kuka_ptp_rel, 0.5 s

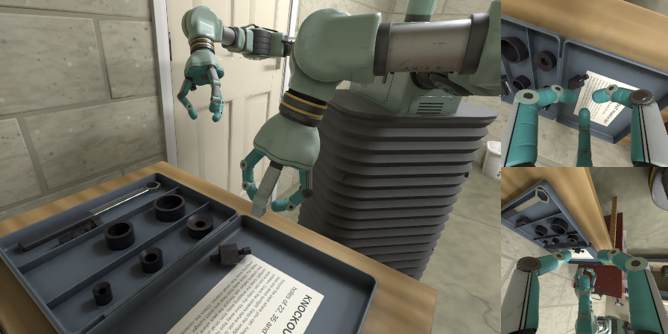R joints 89 10 -78 66 -94 83 36, 575 112 937, -6 64 -77, -99 6 13, 46, tips 0 -31 147, 27 15 147, -27 15 146. L joints 116 68 -119 109 -118 84 -161, 492 404 867, 26 1 -96, -96 -4 -26, 26, tips 0 21 133, 18 -10 133, -18 -10 133. Torso joints 248. Camera 574 751 1116, -15 -88 -45, -99 14 5

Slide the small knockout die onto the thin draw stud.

END
